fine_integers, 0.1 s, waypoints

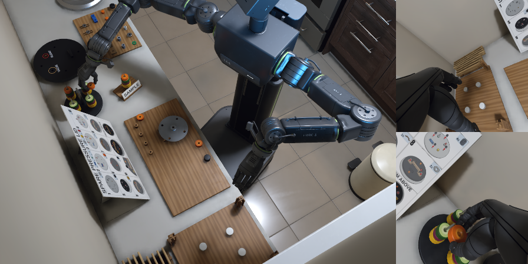R 513 -494 157, 0 1 -100, 98 -22 0, 25, tips 13 21 104, 20 59 105, 5 59 105, -8 34 48, -18 34 43. L 482 278 316, 0 0 -100, -100 0 0, 81, tips 13 10 103, 18 -89 104, 3 -90 105, -11 -90 102, -24 -88 86. Base. Camera 969 443 1515, -37 -28 -88, -63 77 2
51319,-49439,15665,-24433,-19606,-112,2534,1284,2100,10380,1994,5905,10529,521,5882,10512,-812,3420,4782,-1813,3398,4339,48231,27783,31622,22215,-22206,-33,8060,1264,1034,10330,1774,-8906,10424,335,-8956,10524,-1054,-9009,10211,-2367,-8790,8573,0,0,0

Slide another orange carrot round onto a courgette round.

51202,-55204,15868,-25650,-18125,-104,1117,1357,3084,10144,1916,5280,10406,517,5389,10378,-817,3431,4759,-1787,3402,4339,48232,27825,31612,22219,-22211,-27,8060,1264,1034,10330,1774,-8906,10424,335,-8956,10524,-1054,-9009,10211,-2367,-8790,8573,-11,-20,-9
